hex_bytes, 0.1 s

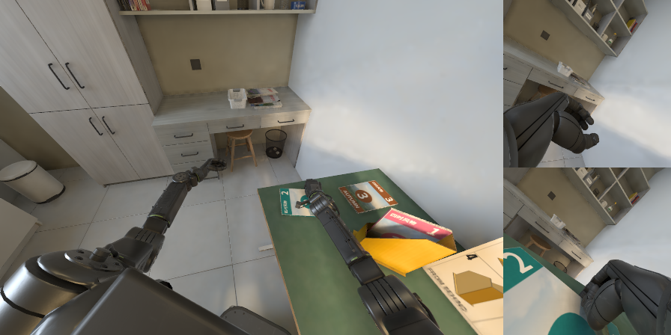R 257 628 495, 5 87 49, 8 -49 87, 0, tips 18 37 68, 14 42 105, 5 36 62, -9 33 56, -19 32 50. L -127 549 571, 96 22 16, 15 7 -99, 14, tips 13 -26 104, 18 -52 105, 3 -52 105, -10 -53 102, -23 -55 91. Base. Head 22 44. Camera 640, 0 70 71, 100 0 0

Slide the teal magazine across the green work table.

7C972F79081B7F480AFFF8008008007FE80D805800800800800800800800800800800800800800800800D25800800800800800800800800800800800800800800800800800800800800
